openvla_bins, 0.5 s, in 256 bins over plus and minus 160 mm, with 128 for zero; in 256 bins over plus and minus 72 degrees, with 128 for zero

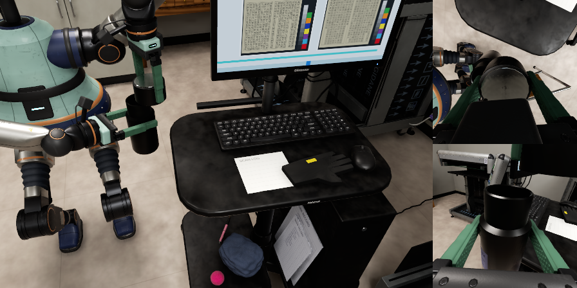R -196 -74 904, 74 -31 59, 66 50 -57, 75. L -160 -132 811, 0 76 65, 62 51 -60, 75. Camera 1409, 1 -76 -65

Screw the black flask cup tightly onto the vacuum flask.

128 128 128 128 128 128 206 103 123 150 127 129 129 209
